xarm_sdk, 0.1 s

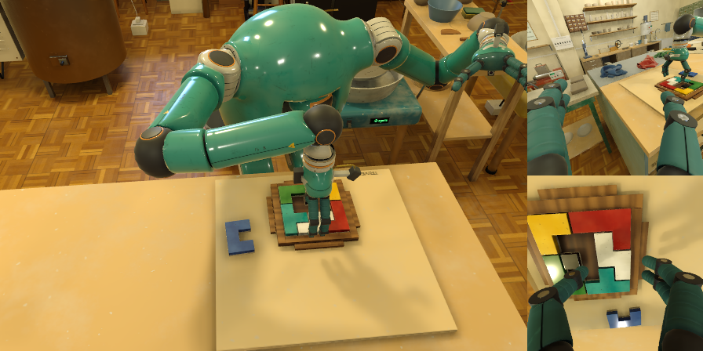R 472 -147 62, 3 1 -100, 96 -29 3, 76, tips 0 -47 146, 12 45 147, -12 47 147. L 406 316 227, 75 -66 -7, -65 -72 -23, 126, tips 0 75 145, 12 -74 147, -12 -74 147. Base. Camera 950 -446 745, -65 25 -71, 37 93 0
right.set_servo_cartesian([471.7, -147.4, 62.3, 178.5, -0.8, 73.2])
right.set_gripper_position(513)
right.move_thumb(0.0, -47.3, 145.7)
right.move_index(11.5, 45.4, 146.6)
right.move_middle(-11.5, 46.5, 146.7)
left.set_servo_cartesian([405.8, 315.6, 227.4, -107.0, -76.2, -114.8])
left.set_gripper_position(850)
left.move_thumb(0.0, 75.2, 145.4)
left.move_index(11.5, -74.1, 146.5)
left.move_middle(-11.5, -74.1, 146.5)
base.move(0.0, 0.0, 0.0)

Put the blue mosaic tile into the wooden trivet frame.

right.set_servo_cartesian([468.1, -165.8, 84.6, 171.1, -4.3, 74.1])
right.set_gripper_position(530)
right.move_thumb(0.0, -48.8, 145.6)
right.move_index(11.5, 46.9, 146.5)
right.move_middle(-11.5, 48.2, 146.6)
left.set_servo_cartesian([405.6, 315.4, 227.6, -107.0, -76.1, -114.8])
base.move(-0.1, -0.1, 0.0)
